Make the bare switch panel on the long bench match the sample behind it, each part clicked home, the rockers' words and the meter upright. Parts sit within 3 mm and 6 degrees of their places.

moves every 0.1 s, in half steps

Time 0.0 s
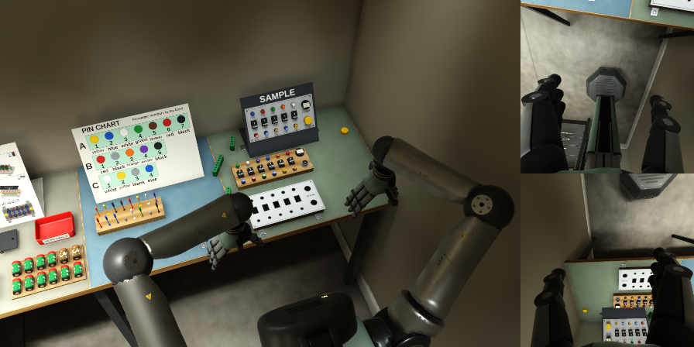C553 R588808455500600500406500465126t500425645i523574647m500574647r477574647e623715389 L483813415500600499594500534126t500576645i523426647m500426647r477426647e434722362

R498498498 L498498498
B501499503
B502496511
B505492522
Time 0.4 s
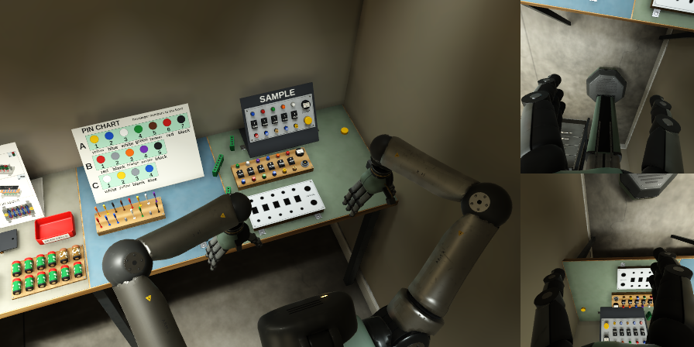C553 R585808457500600500407500463126t500425645i523574647m500574647r477574647e622715391 L482813415500600499593500536126t500576645i523426647m500426647r477426647e434722361

L498500498 B508487533
B511484544
B513481553
R498498498 B515478560
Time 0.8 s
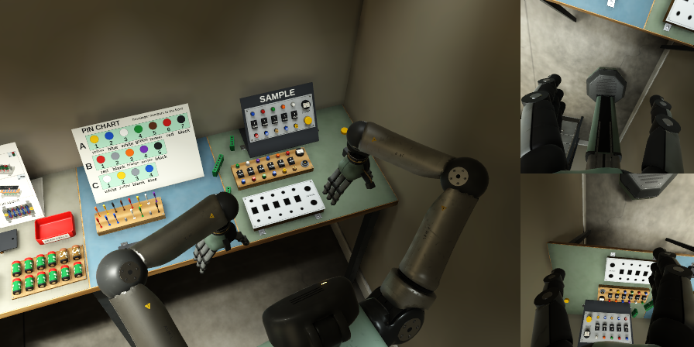C553 R568808471500600500413500451126t500425645i523574647m500574647r477574647e615715409 L472813414500600499587500549126t500576645i523426647m500426647r477426647e432722355

B516475568
B517474573
B519473575
B520472578
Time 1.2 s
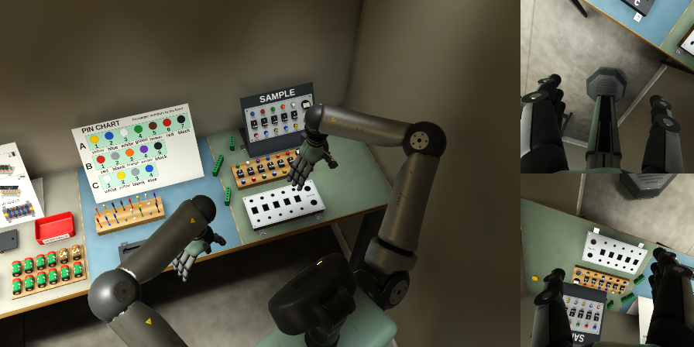C553 R538808486500600500426500433126t500425645i523574647m500574647r477574647e598715435 L456813410500600499574500567126t500576645i523426647m500426647r477426647e431722344

B520472580
B519472578
B518473574
B517475571
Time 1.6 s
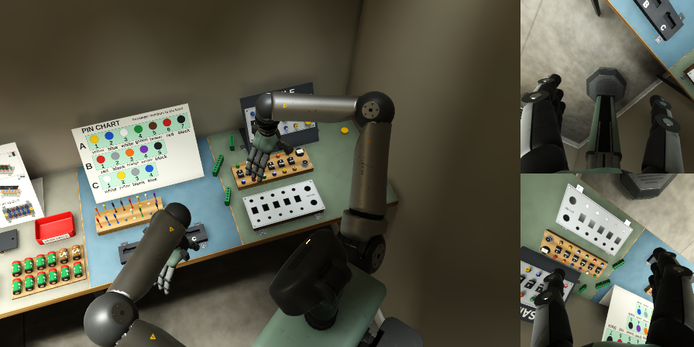C553 R503808496500600499444500417126t500425645i523574647m500574647r477574647e573715460 L441813403501600499557500582126t500576645i523426647m500426647r477426647e432722332

B516477564
B514479557
B512483549
B509486540
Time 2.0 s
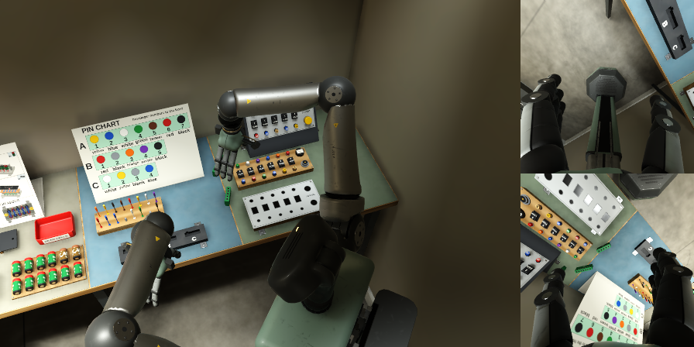C553 R477808497500600500458500409126t500425645i523574647m500574647r477574647e551715474 L432813395501600499542500591126t500576645i523426647m500426647r477426647e435722323

B507489530
B504493518
hold
hold
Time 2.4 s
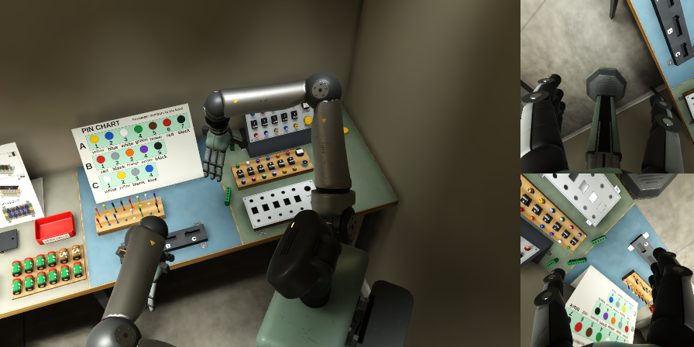C553 R470808497500600500462500407126t500425645i523574647m500574647r477574647e543715478 L430813392501600499538500592126t500576645i523426647m500426647r477426647e436722320

hold
hold
hold
hold
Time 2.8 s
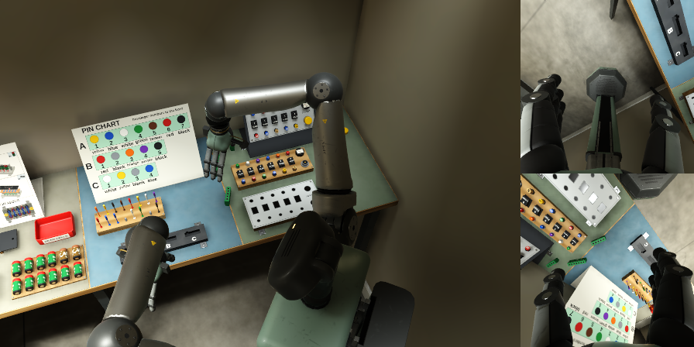C553 R471808496500600500462500407126t500425645i523574647m500574647r477574647e543715478 L430813392501600499538500592126t500576645i523426647m500426647r477426647e436722320

R500500498 L500502498
R503508497e494512501 L503508497e500512502
R503520495e494524499 L503520495e500524502
R503532497e494536499 L501532496e500536502
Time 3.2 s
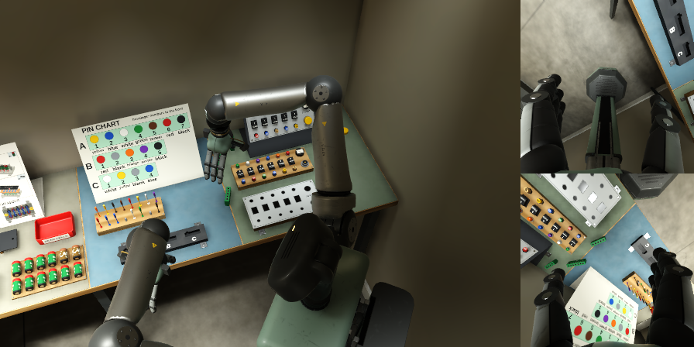C553 R471811496500600500462500407126t500425645i523574647m500574647r477574647e543718478 L430817392501600499538500592126t500576645i523426647m500426647r477426647e436725320

R500540498e494542501 L500542498e499544504
R500550498e493548503 L500550498e497548505
R501550496e493548503 L501550496e497550503
R501546496e494546501 L503546497e497548503
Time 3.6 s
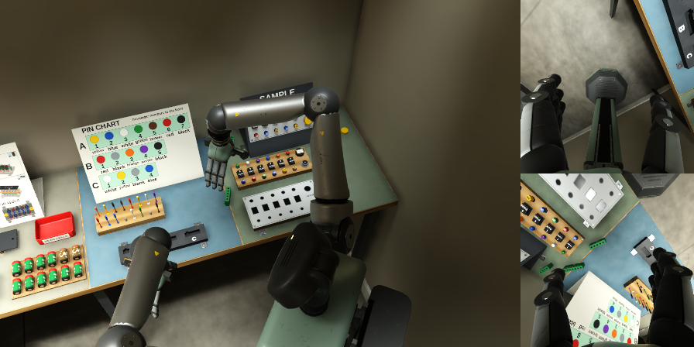C553 R471822497500600500462500407126t500425645i523574647m500574647r477574647e543727479 L430828392501600499538500592126t500576645i523426647m500426647r477426647e435734320

R501540496e494544501 L503542497e499544504
R503538497e494542501 L503540497e499544504
R503536497e494542499 L501538496e500542502
R503538497e494542499 L500538498e500542502
